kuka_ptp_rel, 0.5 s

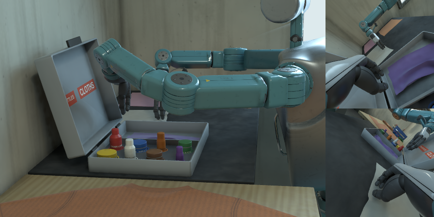R joints 104 11 -80 36 116 -83 -77, 662 -77 15, 0 0 -100, -18 98 0, 13, tips 15 34 124, 21 60 125, 4 64 125. L joints 108 43 -70 67 109 -84 -46, 644 244 123, 0 0 -100, -31 95 0, 22, tips 15 -28 124, 21 -65 125, 4 -66 125. Torso joints 127. Base. Camera -146 1637 540, 41 -88 -25, -91 -42 -3

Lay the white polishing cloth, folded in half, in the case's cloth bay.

R: PTP_REL {A1 0.00, A2 0.08, A3 0.00, A4 0.16, A5 0.00, A6 0.04, A7 0.07}
R: GRIP(4.9)
R: SET_thumb({thumb_x -0.8, thumb_y -4.2, thumb_z 1.2})
R: SET_index({index_x 0.1, index_y 1.7, index_z 0.3})
R: SET_middle({middle_x 0.0, middle_y -1.9, middle_z 0.7})
L: PTP_REL {A1 0.00, A2 0.03, A3 0.00, A4 0.07, A5 0.00, A6 0.01, A7 0.04}
L: GRIP(22.8)
